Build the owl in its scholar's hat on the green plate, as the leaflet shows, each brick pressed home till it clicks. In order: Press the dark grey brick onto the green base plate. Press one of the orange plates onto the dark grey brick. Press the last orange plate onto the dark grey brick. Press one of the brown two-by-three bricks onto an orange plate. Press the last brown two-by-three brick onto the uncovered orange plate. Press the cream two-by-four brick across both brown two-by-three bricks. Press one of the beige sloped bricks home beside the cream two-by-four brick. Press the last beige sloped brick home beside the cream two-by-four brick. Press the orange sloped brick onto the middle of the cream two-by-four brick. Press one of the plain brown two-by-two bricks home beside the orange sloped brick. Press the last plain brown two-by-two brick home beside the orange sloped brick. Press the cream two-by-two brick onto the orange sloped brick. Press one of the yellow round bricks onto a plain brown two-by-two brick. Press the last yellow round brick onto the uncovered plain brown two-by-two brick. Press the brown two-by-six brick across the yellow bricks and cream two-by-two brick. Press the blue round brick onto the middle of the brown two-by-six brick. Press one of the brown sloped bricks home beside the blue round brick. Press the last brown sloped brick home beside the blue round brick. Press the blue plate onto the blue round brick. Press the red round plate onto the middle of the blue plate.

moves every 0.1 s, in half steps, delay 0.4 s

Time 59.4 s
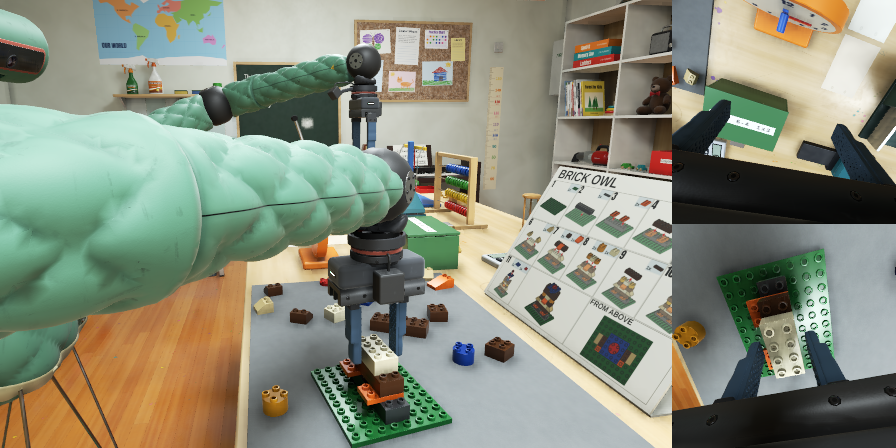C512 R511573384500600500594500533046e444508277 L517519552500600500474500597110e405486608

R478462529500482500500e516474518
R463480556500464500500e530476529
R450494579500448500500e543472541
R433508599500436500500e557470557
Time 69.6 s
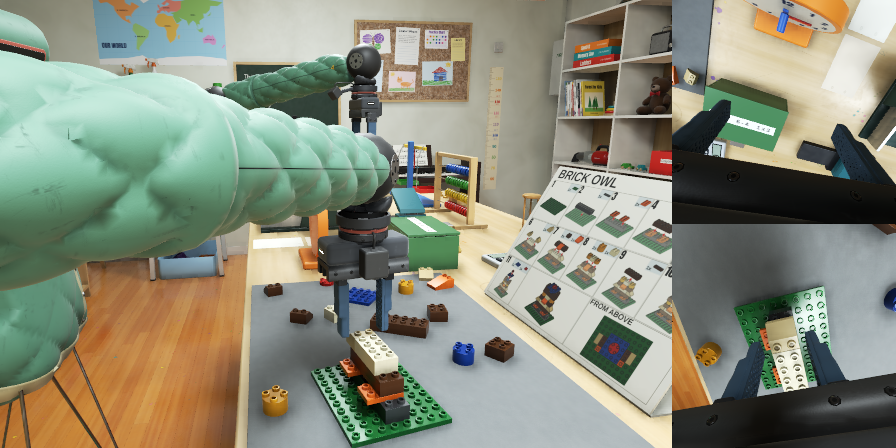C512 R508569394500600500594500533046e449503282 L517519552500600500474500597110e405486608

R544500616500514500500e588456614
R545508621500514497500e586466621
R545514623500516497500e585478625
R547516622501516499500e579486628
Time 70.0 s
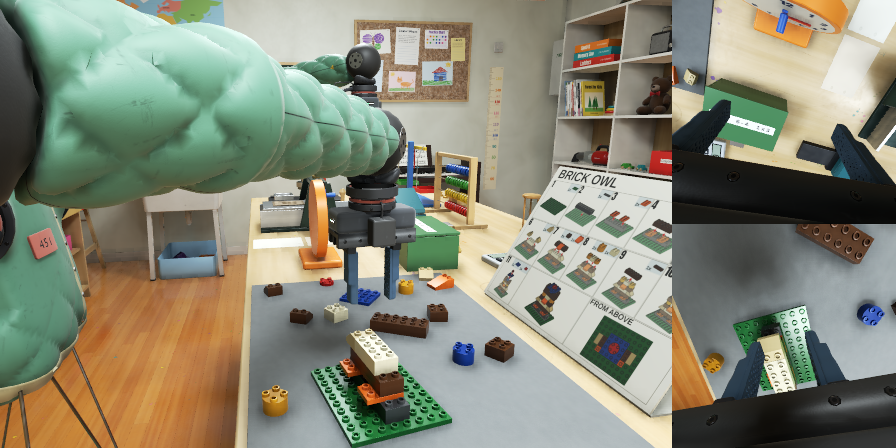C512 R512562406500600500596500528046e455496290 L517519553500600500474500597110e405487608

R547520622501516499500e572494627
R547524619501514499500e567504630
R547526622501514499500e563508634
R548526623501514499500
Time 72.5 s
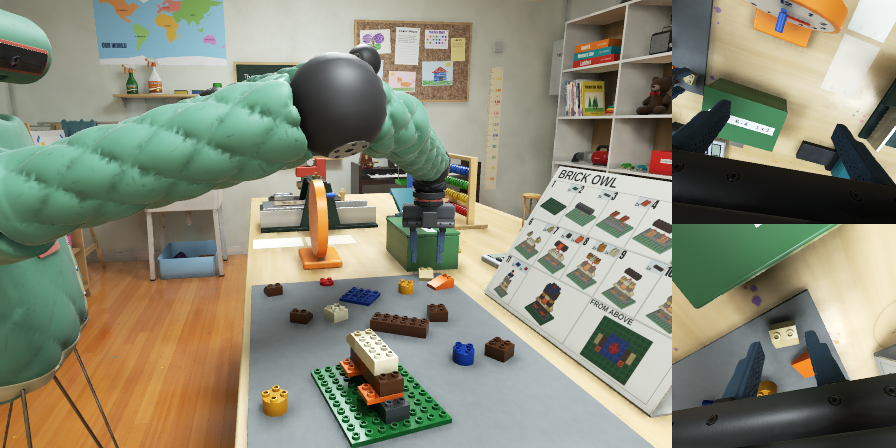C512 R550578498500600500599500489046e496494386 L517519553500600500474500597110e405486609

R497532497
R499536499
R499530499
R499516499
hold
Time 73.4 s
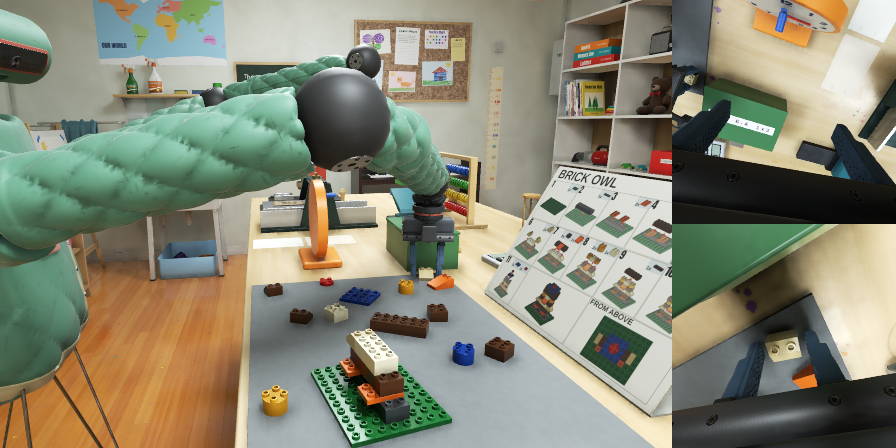C512 R550586498499600500599501489046e497498386 L517519553500600500474500597110e405486609

R499496499500500500460
R497496497501500499460
R497498497501500499467
hold
hold
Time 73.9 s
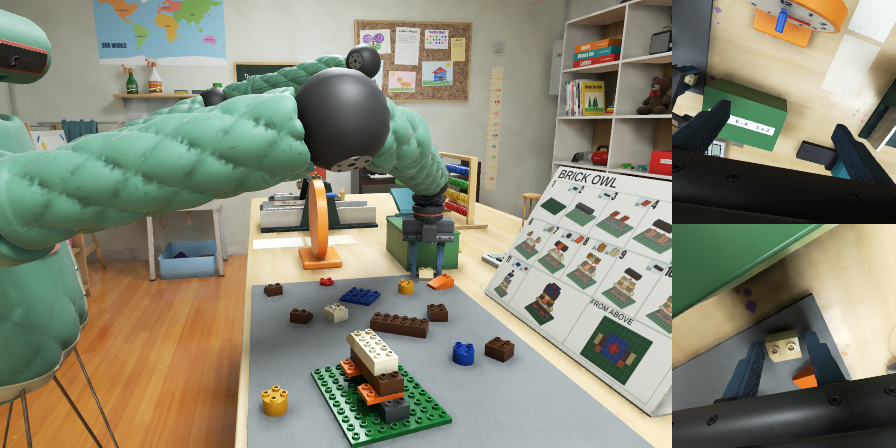C512 R550586498500600500599500489046e497498386 L517519553500600500474500597110e405486609

R499488499
R499472499e499496518
R496456490500498500500e497488509
R492450476
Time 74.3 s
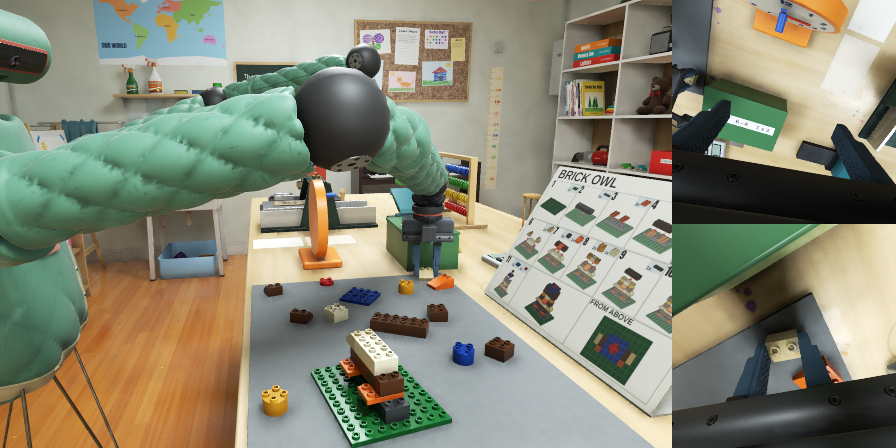C512 R549586498500600500599500489031e497498386 L517519553500600500474500597110e405486609

R486456448500496500500
R478460418500492500500
R471466392500488500500
R465468375499488501500e480488390
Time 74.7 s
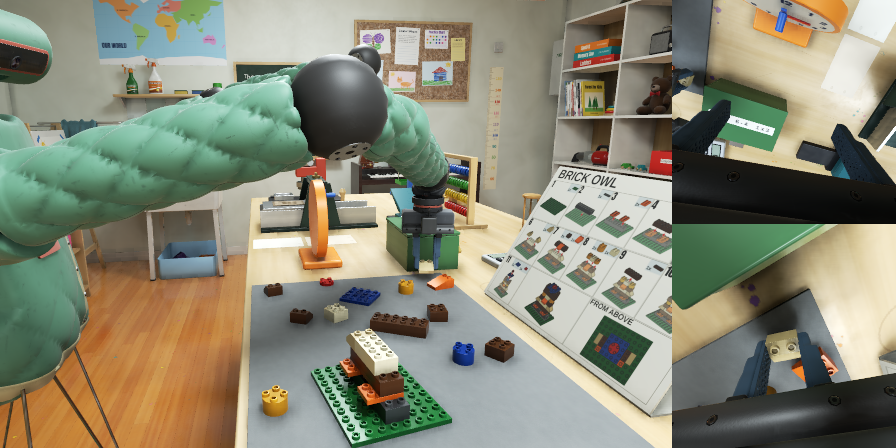C512 R549580497500600500599500490031e496495385 L517519553500600500474500597110e405486608

R462472369499488501500e476492386
R463476368499486501500e472498385
R462480369499486501500e468504386
R463482368499486501500e462508386
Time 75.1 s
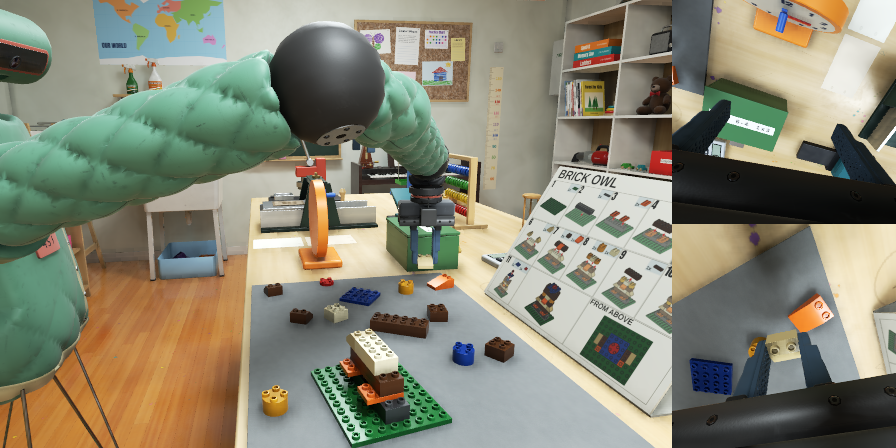C512 R544573479501600500600499496031e494490369 L517519553500600500474500597110e405486608

R464482369500486503500e456514386
R463484368500488503500e451518387
R461486364499488501500e445522387
R463486368500486500500e441524394
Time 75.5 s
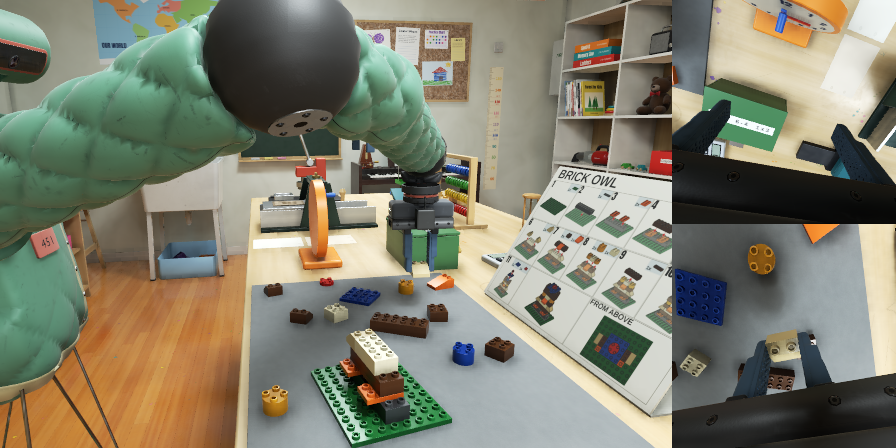C512 R538569456501600500600499504031e486487342 L517519553500600500474500597110e405486609

R464488369500486500500e437530398
R462488369499486501500e433536400
R463490368497486500500e428540404
R463492371497488500500e426544410
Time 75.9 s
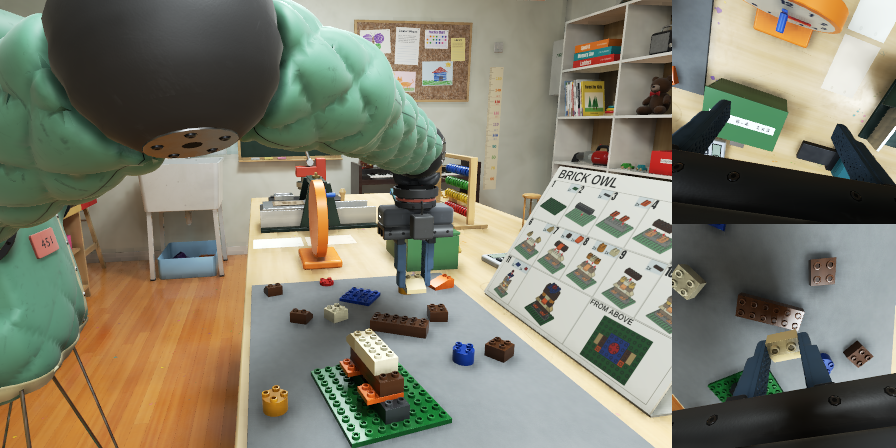C512 R529565425500600500599500515031e474489316 L517519553500600500474500597110e405486609

R463494374499488501500e424548417
R466494385499488501500
R474496409499490501500
R482500438499494501500
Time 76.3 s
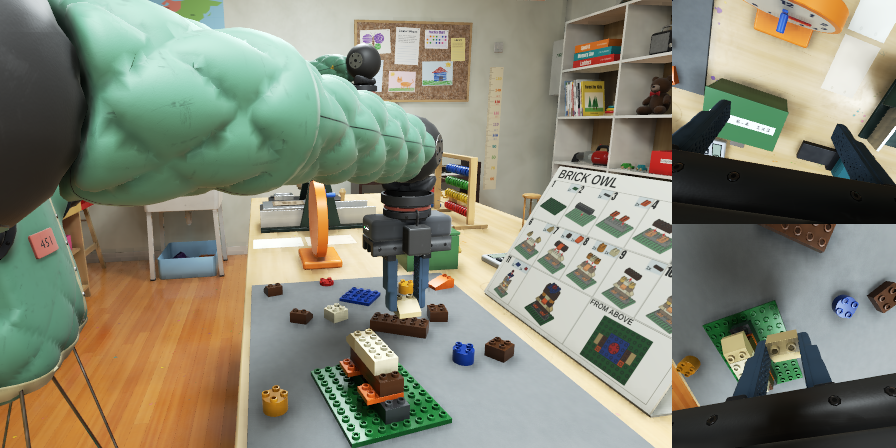C512 R522564397501600500597499525031e458495292 L517519553500600500474500597110e405486609

R489504468
R495508487499498499500
R497510497
R499508501500500500500
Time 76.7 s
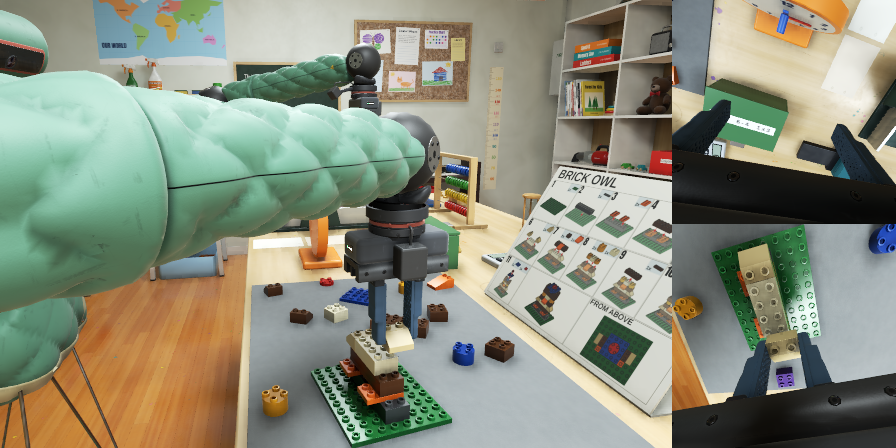C512 R516564375500600500595500532031e441506275 L517519552500600500474500597110e405487609

R497504503
hold
hold
R497496500
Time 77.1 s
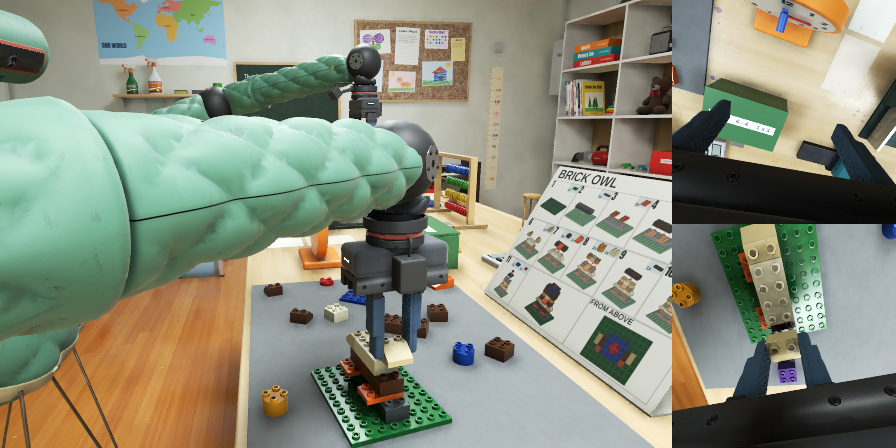C512 R515566372500600500594500533031e438510272 L517519553500600500474500597110e405487609

hold
hold
hold
R497496506
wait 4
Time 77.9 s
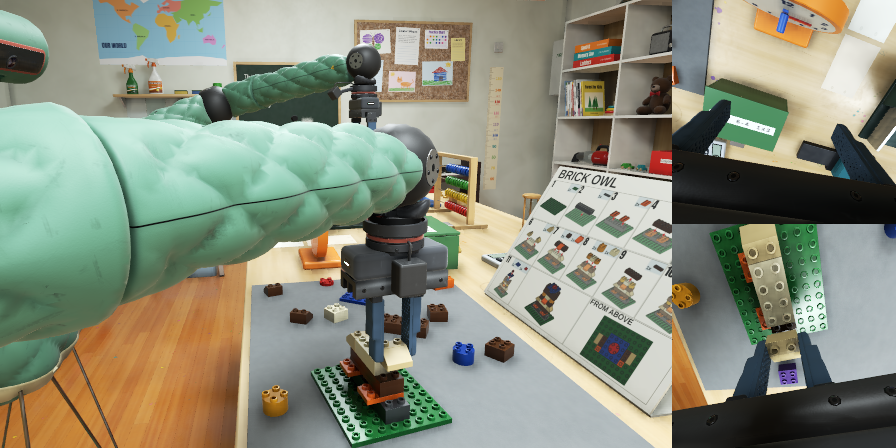C512 R515567372500600500594500533031e438510272 L517519552500600500474500597110e405487608

hold
R497496503
hold
hold
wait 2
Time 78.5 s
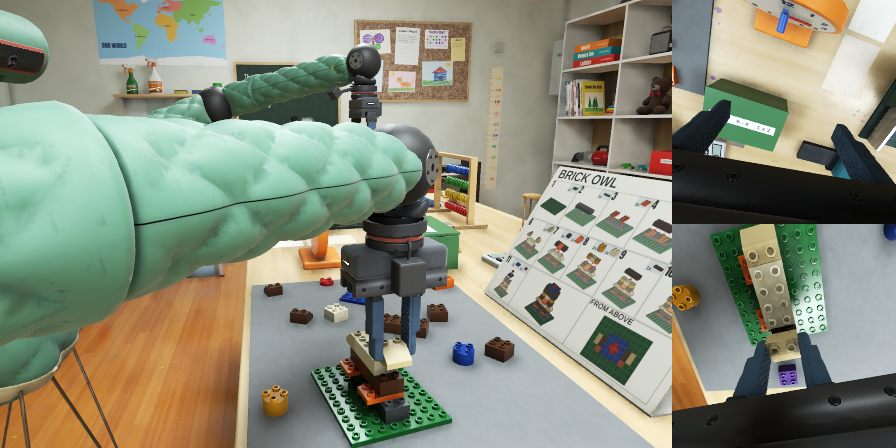C512 R515566373500600500594500533031e438510272 L517519552500600500474500597110e405487608

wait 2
R497506500
R497516503
R497522503e512496508
R497518503
R497512503
R496510502
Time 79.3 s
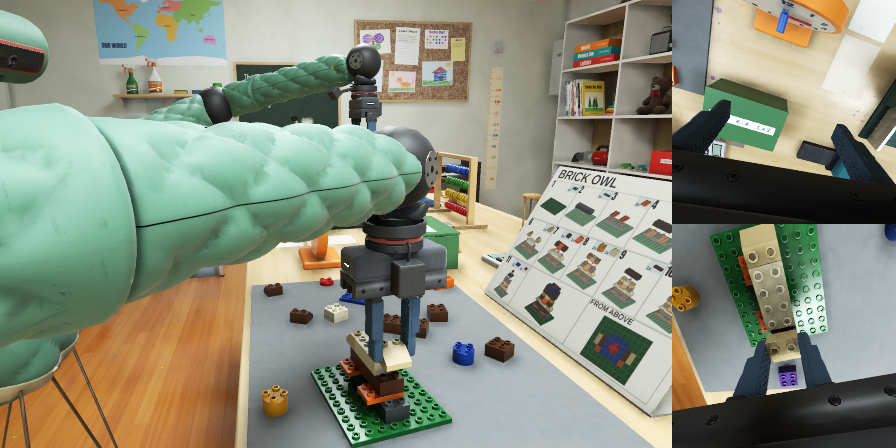C512 R515568373500600500594500533031e438510272 L517519553500600500474500597110e405487608

R497508500
R497508500
R499508501
R499508501
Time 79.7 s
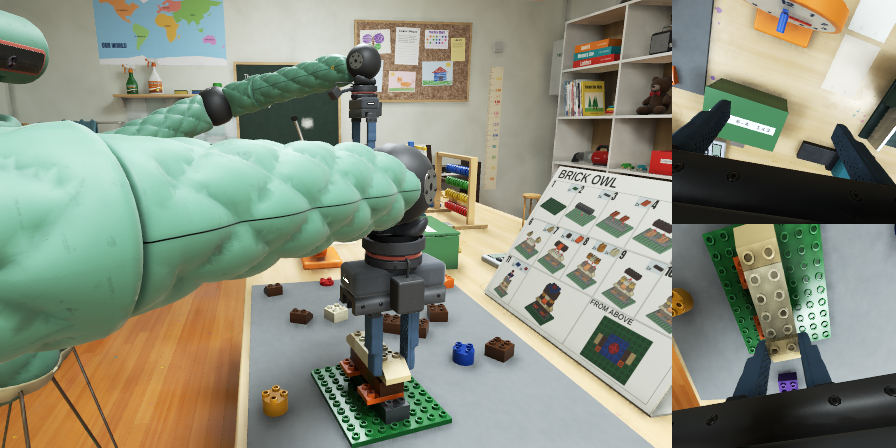C512 R515572374500600500594500533031e438510273 L517519553500600500474500597110e405487608

R499508501
hold
R497504500
R497500500
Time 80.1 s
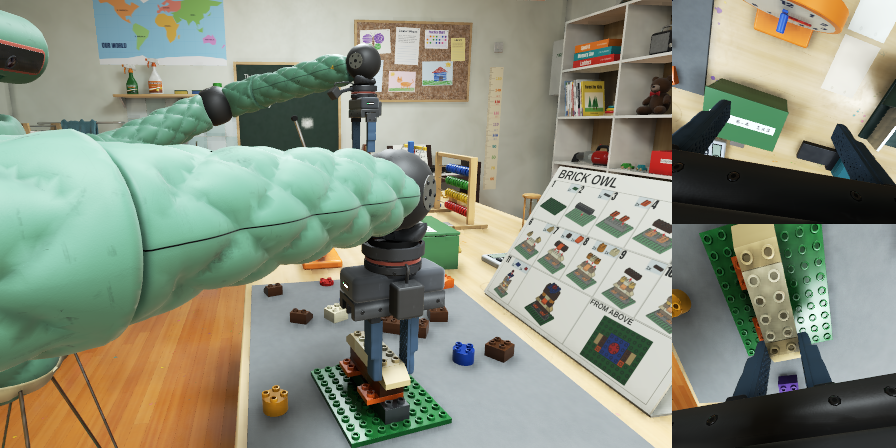C512 R515573374500600500594500533031e439511272 L517519552500600500474500597110e405487608

R497498500
hold
hold
R497496500
hold
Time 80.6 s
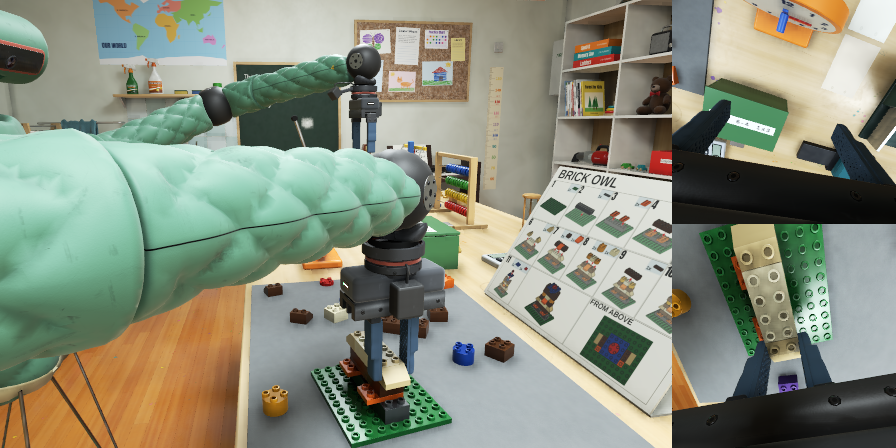C512 R515573374500600500594500533031e439511273 L517519552500600500474500597110e405487608

hold
hold
R497496503500500500515
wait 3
R497486500
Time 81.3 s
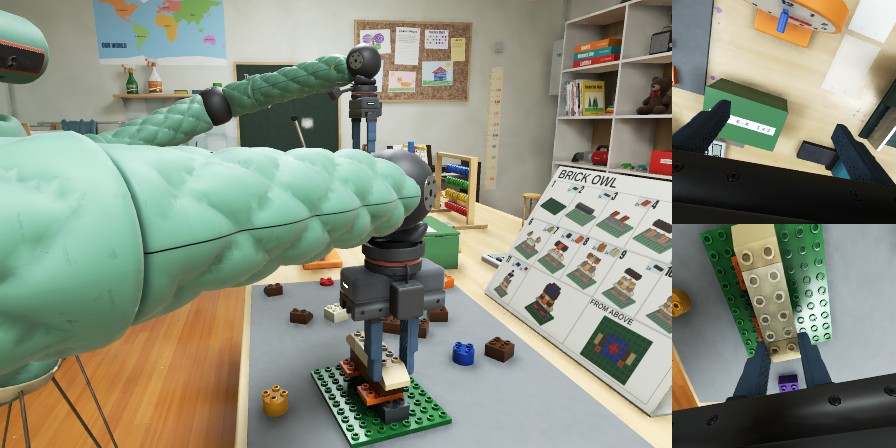C512 R515573373500600500594500533031e438511272 L517519552500600500474500597110e405487608

R497458500
R502438507500502497500
R506444520499506499500
R514462544500516500500
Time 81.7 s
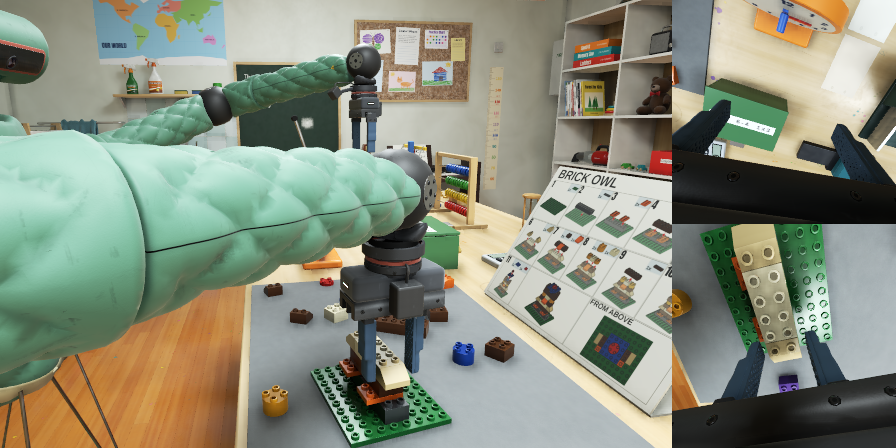C512 R514573374500600500594500533046e439511272 L517519552500600500474500597110e405487608

R526478574500528500500e567450561
R536490601500538500500e585438584
R544498622500546500500e599436605
R547506630500550500500e600446615
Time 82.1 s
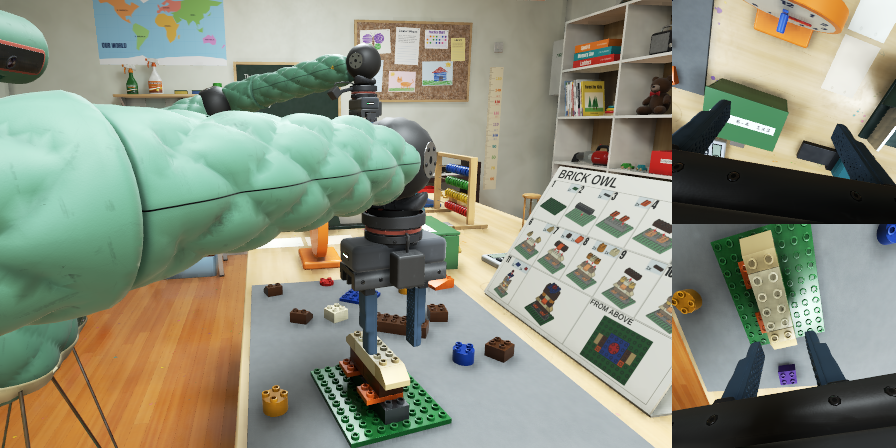C512 R515564375501600500595500531046e439508274 L517519552500600500474500597110e405487609

R547512633501552499500e598458621
R547516630501552499500e592468624
R547518630501552499500e588476631
R547522630501550499500e582484634
